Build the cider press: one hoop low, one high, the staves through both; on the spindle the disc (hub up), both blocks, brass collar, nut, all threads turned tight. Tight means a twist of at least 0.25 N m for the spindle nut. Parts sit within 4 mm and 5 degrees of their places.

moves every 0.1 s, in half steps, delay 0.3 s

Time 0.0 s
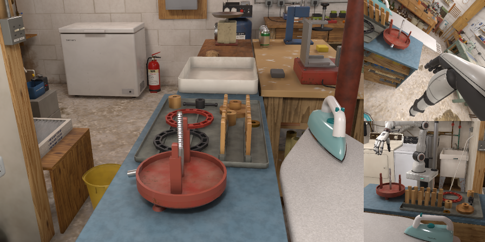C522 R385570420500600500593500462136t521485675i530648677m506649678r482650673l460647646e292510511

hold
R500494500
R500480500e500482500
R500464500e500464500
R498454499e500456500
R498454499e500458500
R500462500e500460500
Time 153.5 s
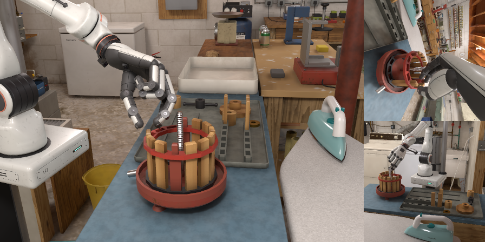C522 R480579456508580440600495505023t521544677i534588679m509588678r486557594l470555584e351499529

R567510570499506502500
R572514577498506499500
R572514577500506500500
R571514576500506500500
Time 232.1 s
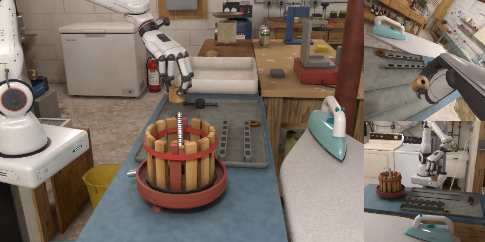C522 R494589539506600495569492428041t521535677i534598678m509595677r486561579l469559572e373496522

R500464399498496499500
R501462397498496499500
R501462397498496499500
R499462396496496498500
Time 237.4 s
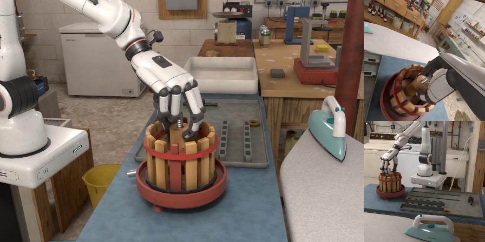C522 R497589455507600496577492437045t522532677i534600678m509597677r486561579l469559572e375496518

Rt500496500r500497508l501497507
Rt500499500r500498505l501498505
R497496501r500496506l502497505
R497474501r500497505l501499506
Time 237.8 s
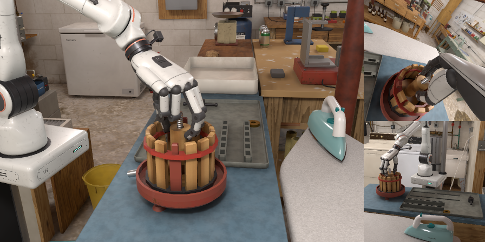C522 R497588455507600496577492437058t521527677i534606678m509605677r486559583l469557575e375496518

R498450499
R498440499r500500503
R497448501r500501502
R499468502l500500501
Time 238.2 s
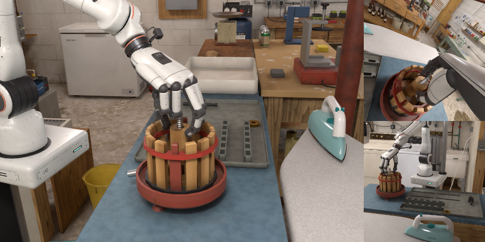C522 R497585455507600496577492437058t521527677i534606678m509606677r486555590l470555582e374496518

R500488500r500501502
hold
R498500499
hold
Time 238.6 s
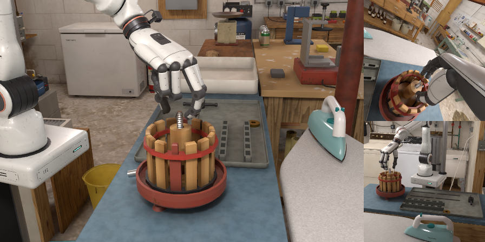C522 R497576455507600496577492437058t521527677i534606678m509606677r486556593l470555584e372496519

Rt500495501i499506502m499494498
Rt500483502i496519502m498473482
Rt501474501i492532500m499463459
Rt500466498i491528498m501467439
Rt500474497i492520496m502484456
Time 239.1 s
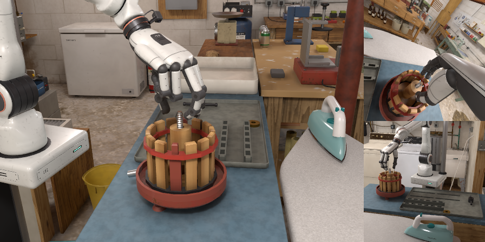C522 R497576455507600496577492437063t521520678i532615680m508594671r486557594l470555585e372496519

Rm501498478
Ri498504498m500500491
hold
Ri500501500
